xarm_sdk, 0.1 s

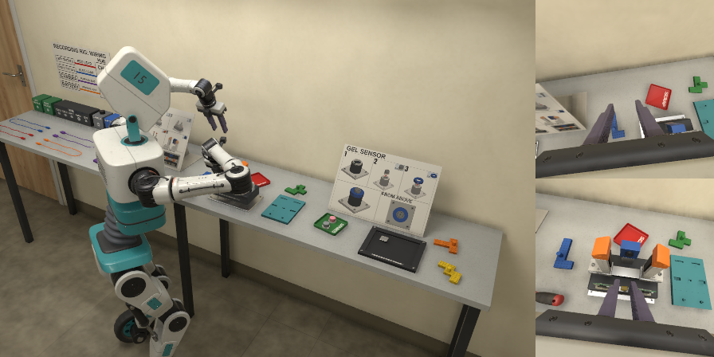R 455 -14 117, 42 27 -87, 54 -84 0, 24. L 508 205 270, 37 23 -90, 54 -84 0, 49. Base. Camera -265 -1614 1178, 42 75 -51, 87 -48 2
right.set_servo_cartesian([454.6, -14.0, 117.1, -180.0, -30.0, 32.4])
right.set_gripper_position(158)
left.set_servo_cartesian([508.1, 204.8, 270.3, 179.8, -25.9, 32.6])
left.set_gripper_position(325)
base.move(0.0, 0.0, 0.0)

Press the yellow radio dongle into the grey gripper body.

right.set_servo_cartesian([450.4, -18.4, 144.1, -180.0, -30.0, 32.3])
left.set_servo_cartesian([507.7, 204.9, 270.4, 179.8, -25.9, 32.6])
